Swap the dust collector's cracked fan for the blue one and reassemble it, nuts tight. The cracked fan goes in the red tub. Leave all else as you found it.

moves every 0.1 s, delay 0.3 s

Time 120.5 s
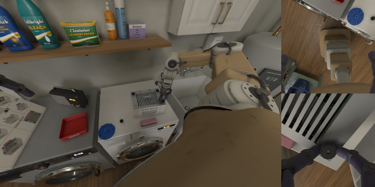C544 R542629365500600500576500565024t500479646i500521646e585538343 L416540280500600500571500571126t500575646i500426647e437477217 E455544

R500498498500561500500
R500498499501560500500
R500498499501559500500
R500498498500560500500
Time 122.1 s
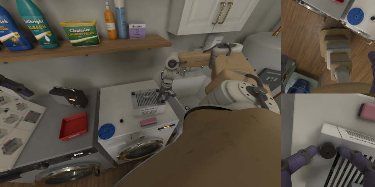C544 R542629364500600500405500468034t500474646i500525646e585538343 L416539280500600500571500571126t500575646i500426647e437477217 E455544

R500498499501560501500e499498500 Le501502503
R500498499501560501500
R500498498500559500500
R501499498500557500500
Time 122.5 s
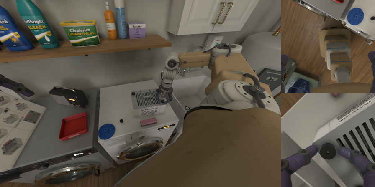C544 R542629364501600500415501553034t500474646i500525646e585539343 L416539280500600500571500571126t500575646i500426647e437477217 E455544

R500498499500536500500
hold
hold
hold
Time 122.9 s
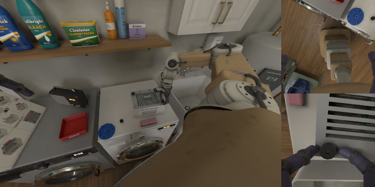C544 R542629364500600500482500598034t500474646i500525646e585539343 L416539280500600500571500571126t500575646i500426647e437477217 E455544

R500498498501500501500t500505500i500496500
hold
Rt500505500i500496500
Rt500505500i500496500
Rt500501500i500496501
